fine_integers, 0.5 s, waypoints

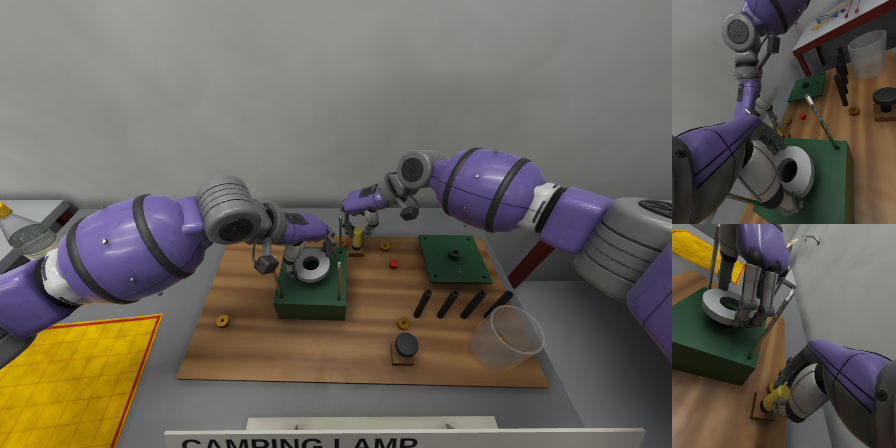R 589 -50 815, 0 0 -100, 34 94 0, 14, tips 15 30 124, 24 59 125, 6 59 125, -10 43 56. L 477 50 854, 0 0 -100, -64 77 0, 64, tips 15 -6 125, 23 -84 126, 6 -85 125, -10 -43 56. Base. Head 0 47. Camera 174 0 1287, 68 0 -73, 0 -100 0
58883,-5005,81501,5458,30898,36,1378,1513,3017,12422,2379,5868,12541,575,5922,12488,-1009,4289,5580,47657,5046,85427,-10700,29506,-3,6372,1493,-586,12466,2346,-8437,12560,567,-8479,12544,-992,-4271,5571,0,0,0,17,8200

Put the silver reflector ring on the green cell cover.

58887,-5004,81485,5459,30898,32,0,1660,4569,11968,2228,5049,12266,548,5058,12101,-1006,4247,5619,47713,4973,84010,-10738,29611,-86,4911,1572,-2339,12372,2261,-7610,12535,586,-7671,12431,-990,-4274,5563,-5,1,0,16,8192
